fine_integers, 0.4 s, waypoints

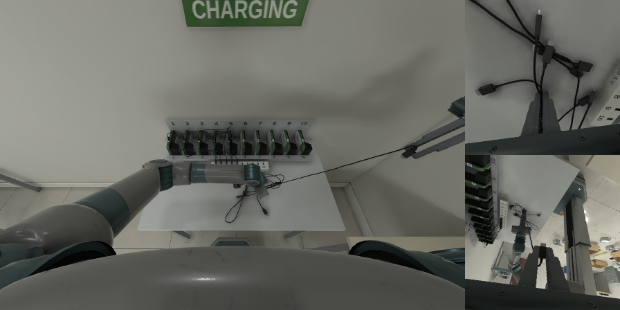R 376 -510 449, -18 69 -70, -97 -25 0, 15. L 430 -161 16, 12 -32 -94, 94 34 0, 3. Base. Head 0 56. Camera 126 -4 804, 56 0 -83, 0 -100 0
37616,-51000,44876,-20062,15477,8345,1476,43042,-16096,1636,16325,23226,-2889,306,0,0,0,-16,9767

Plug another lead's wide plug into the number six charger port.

37598,-51445,46082,-20078,15472,8355,0,43047,-16069,1603,16325,23237,-2876,0,-1,-4,1,-12,9759
